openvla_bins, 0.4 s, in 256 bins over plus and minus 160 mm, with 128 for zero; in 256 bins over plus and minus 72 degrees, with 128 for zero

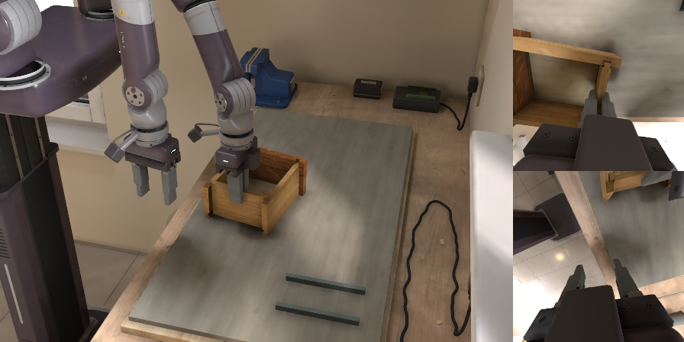R -196 42 1231, 0 84 54, 89 24 -39, 54. L -37 49 1316, 2 85 53, -45 48 -75, 11. Base. Camera 846, -1 -85 -53

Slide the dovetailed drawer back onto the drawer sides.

128 128 128 128 128 128 145 128 133 131 128 128 128 0 128 128 128
